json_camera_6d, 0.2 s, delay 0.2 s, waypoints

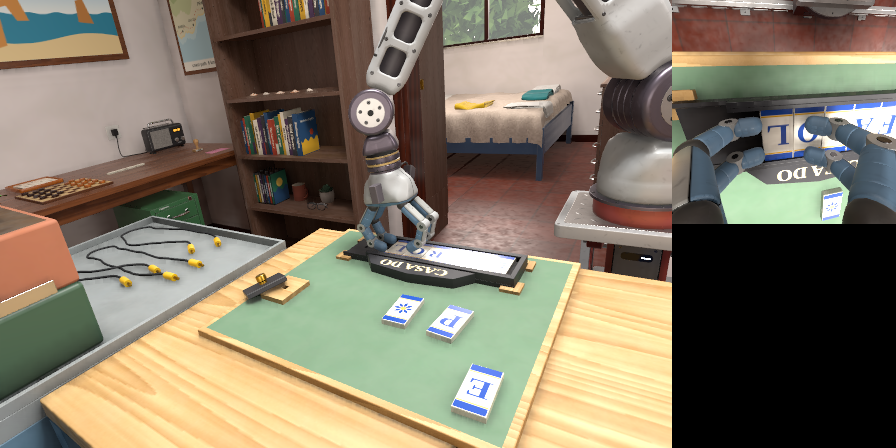R 123 44 785, 24 93 27, 78 -3 -62, 41, tips 18 -29 131, 18 29 131, -18 29 131, -18 -29 131. Base. Camera 369, -12 -93 -36
{"arm": {"position": [0.123, 0.044, 0.785], "rotation": [0.575, -0.360, 0.734, 0.781, -0.026, -0.624], "gripper": 0.041, "thumb": [0.018, -0.029, 0.131], "index": [0.018, 0.029, 0.131], "middle": [-0.018, 0.029, 0.131], "ring": [-0.018, -0.029, 0.131]}, "base": [0.000, 0.000, 0.000]}

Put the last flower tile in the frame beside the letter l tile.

{"arm": {"position": [0.120, 0.036, 0.750], "rotation": [0.575, -0.360, 0.734, 0.782, -0.020, -0.623], "gripper": 0.040, "thumb": [0.018, -0.029, 0.131], "index": [0.018, 0.029, 0.131], "middle": [-0.018, 0.029, 0.130], "ring": [-0.018, -0.029, 0.130]}, "base": [0.000, 0.000, 0.000]}
